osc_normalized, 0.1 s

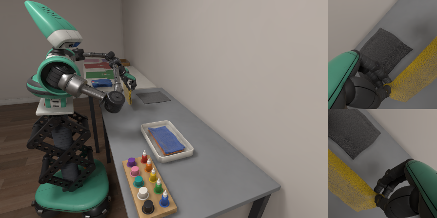R 454 -13 1001, -1 -1 -100, 99 14 -1, 0, tips 16 44 122, 24 59 125, 6 57 124, -10 43 56, -22 42 51. L 468 203 999, 0 0 -100, -96 29 0, 0, tips 18 -44 122, 24 -57 126, 7 -54 125, -10 -43 56, -22 -41 51. Base. Camera 126 -1250 1446, 40 81 -43, 91 -42 5

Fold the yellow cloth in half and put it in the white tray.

[0.000, 0.000, 0.000, 0.000, 0.000, 0.000, 1.00, 0.000, 0.000, 0.000, 0.000, 0.000, 0.000, 0.000, 0.000, 0.000, 0.000, 0.000, 0.000, 0.000, 0.000, 0.000, 0.000, 0.000, 0.000, 0.000, 0.000, 0.000, 1.00, 0.000, 0.000, 0.000, 0.000, 0.000, 0.000, 0.000, 0.000, 0.000, 0.000, 0.000, 0.000, 0.000, 0.000, 0.000, 0.009, -0.170, -0.002]
